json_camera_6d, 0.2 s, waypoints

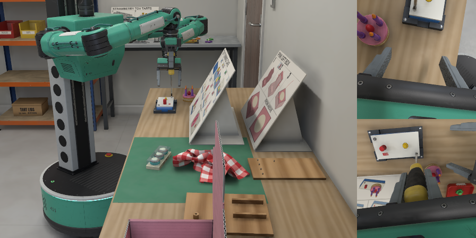R -34 -243 1875, 1 94 33, -8 -33 94, 29. L -45 -167 2006, -1 98 -18, -100 0 3, 86. Base. Camera 582, -1 -94 -34
{"right": {"position": [-0.034, -0.243, 1.875], "rotation": [-0.997, 0.033, -0.071, -0.078, -0.326, 0.942], "gripper": 0.029}, "left": {"position": [-0.045, -0.167, 2.006], "rotation": [-0.027, -0.177, -0.984, -1.000, -0.004, 0.028], "gripper": 0.086}, "base": [0.000, 0.000, 0.000]}

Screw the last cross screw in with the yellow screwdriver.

{"right": {"position": [-0.032, -0.240, 1.876], "rotation": [-0.706, -0.235, 0.668, 0.708, -0.236, 0.665], "gripper": 0.001}, "left": {"position": [-0.045, -0.168, 2.006], "rotation": [-0.027, -0.161, -0.987, -1.000, -0.002, 0.028], "gripper": 0.086}, "base": [0.000, 0.000, 0.000]}
